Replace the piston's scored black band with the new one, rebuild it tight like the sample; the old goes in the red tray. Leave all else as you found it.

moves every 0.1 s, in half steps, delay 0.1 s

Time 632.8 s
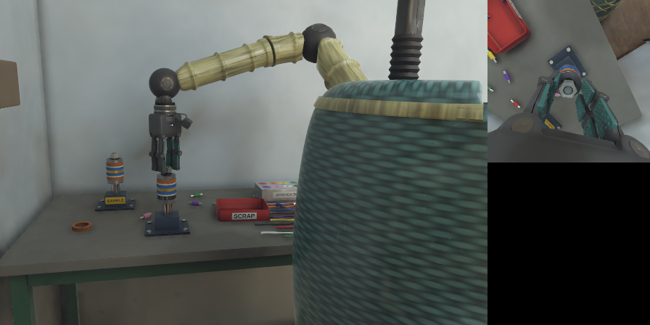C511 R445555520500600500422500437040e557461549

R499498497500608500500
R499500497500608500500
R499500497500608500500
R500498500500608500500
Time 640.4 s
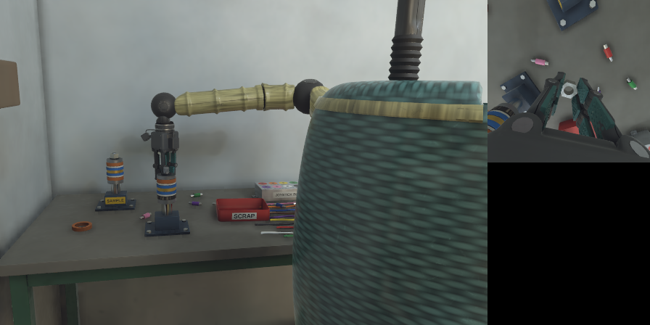C511 R436576561500600500553500585024e556504569

R501596498
R501586498
R499564497
R499538497
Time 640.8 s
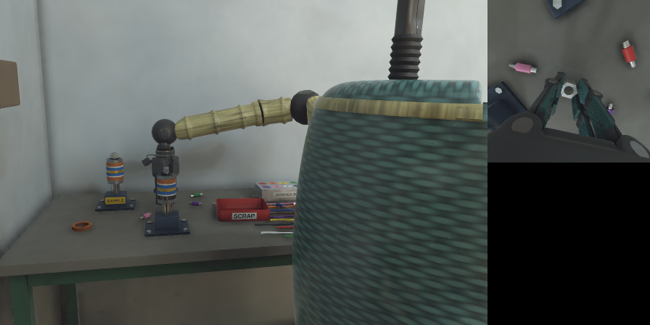C511 R436598561500600500553500585024e554515571

R501514498
hold
hold
hold
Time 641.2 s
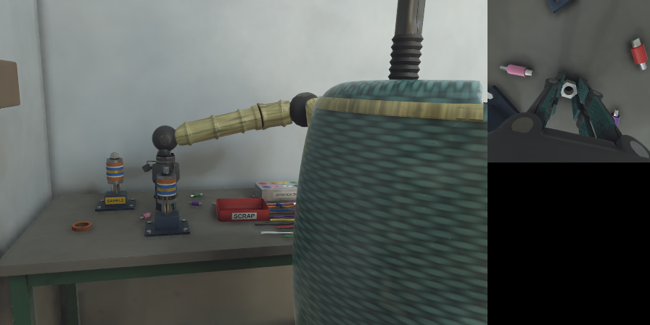C511 R437600561500600500553500585024e554515571

R498500499500500500517
hold
hold
hold
hold
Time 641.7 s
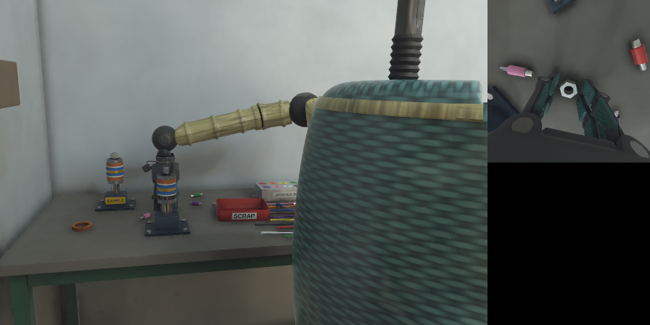C511 R436600561500600500553500585042e554515571

hold
R501476498
R501448498
R501422498
R501408498
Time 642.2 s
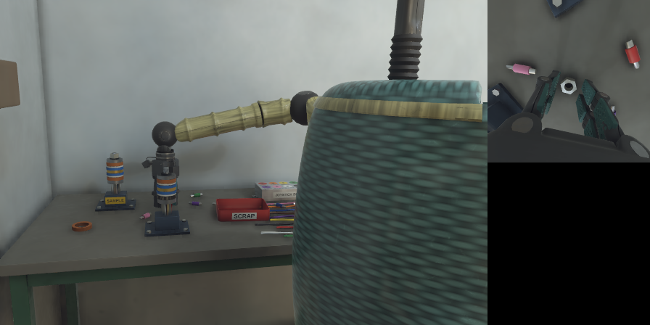C511 R436592561500600500553500585042e556511571

R498400499
R499400497
R503402486e507464492
R506406472e505466491
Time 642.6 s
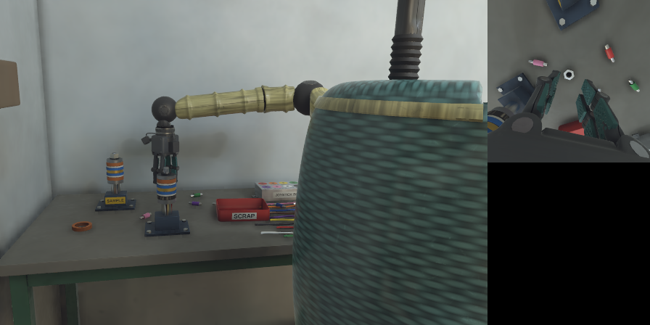C511 R436573561499600500553500585042e557504570

R510416453e505466491
R512428436
R518446421
R521462411501500498532
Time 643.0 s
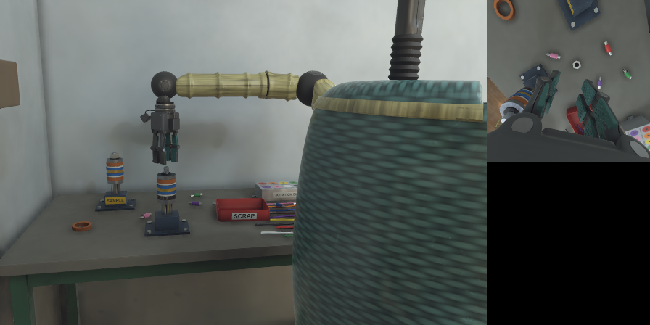C511 R439553549499600500553500585042e559495567

R520472406
R520480406
R518488412
R517502427
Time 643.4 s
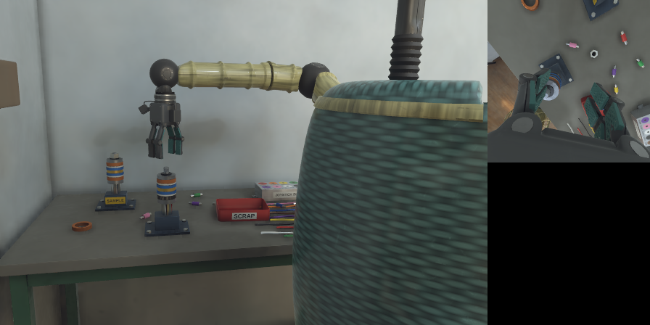C511 R443547529500600501553499585074e558490565

R509530455
R503556479
R500560491
R502548496
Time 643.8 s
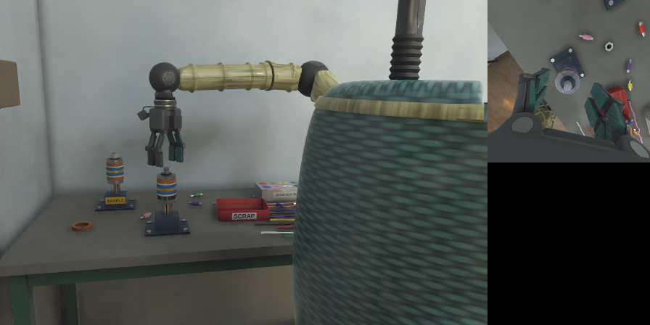C511 R445555520500600501553499585074e557492566

R501524498
hold
R500500500
hold
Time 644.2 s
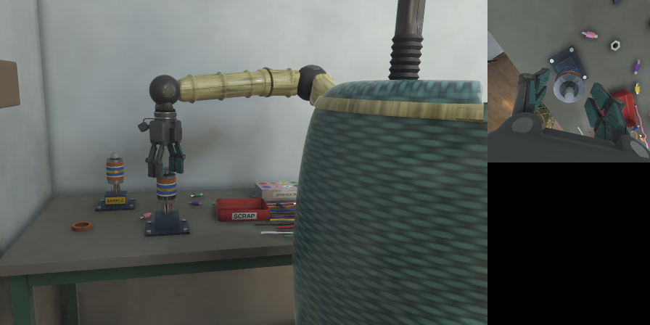C511 R445560520500600500553500585074e556493566

hold
hold
R498502499
R498504499
hold
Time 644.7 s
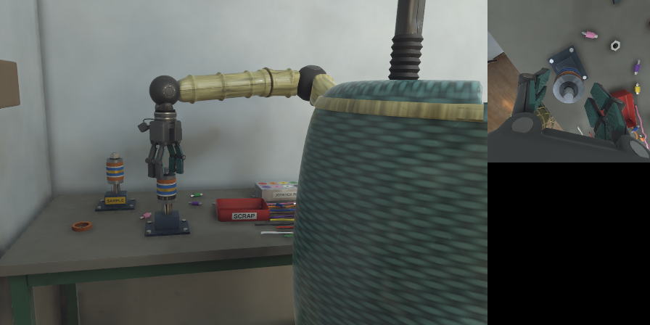C511 R445560520500600500553500585074e556493566

hold
hold
R500500500500500500472
hold
hold
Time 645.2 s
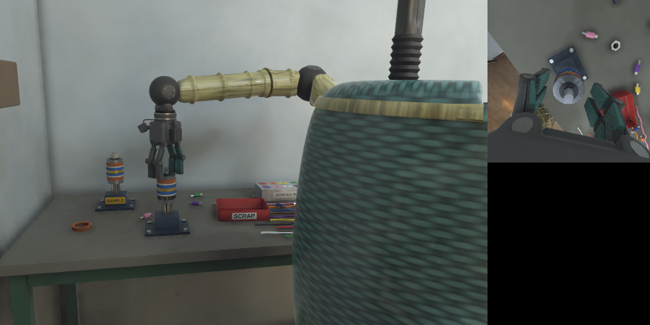C511 R445561520500600500553500585058e556494566

hold
hold
R499500497500500500493
R499500497500500500504
hold
hold
R500500500
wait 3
R500488500
R500474500
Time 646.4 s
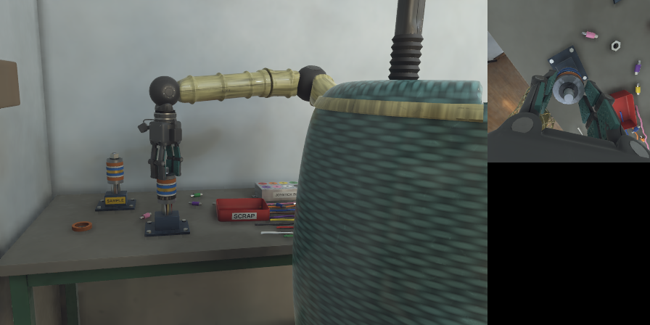C511 R445561520500600500553500585052e556494566

R501466498
R499466497
R499466497e501494498
R503462499
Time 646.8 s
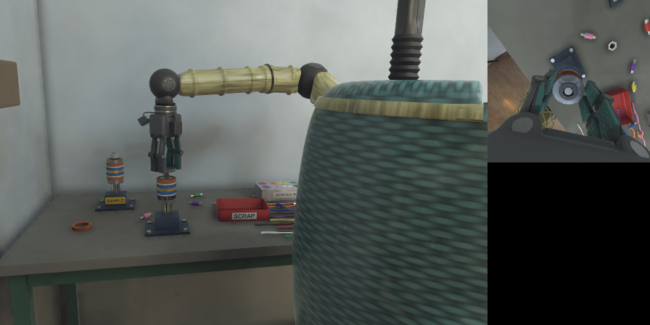C511 R445554520500600500553500585052e557491565

R512458500
R525458496
R552484492
R576514489
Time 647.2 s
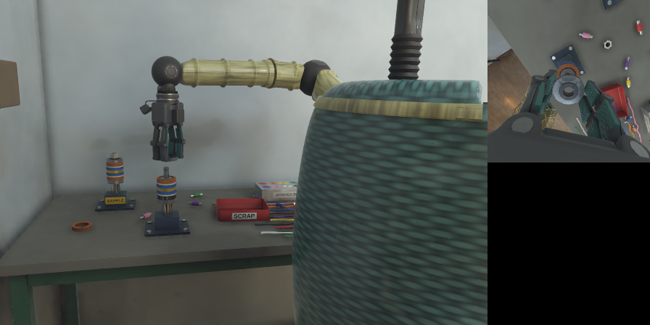C511 R449546519500600500553500585052e563489566

R593534489
R595544488
R585560487
R570576488
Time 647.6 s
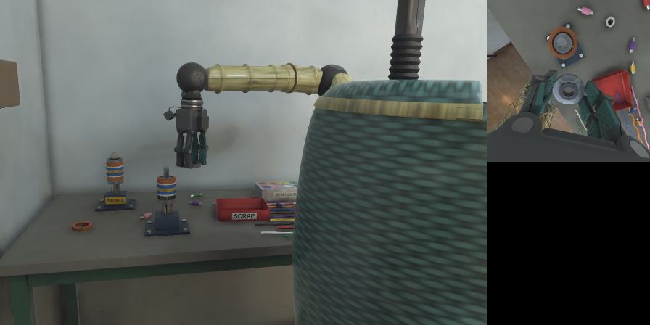C511 R467552517499600500553500585052e576493569

R547590494
R529600497e515548515
R513606498e500550513
R504606497
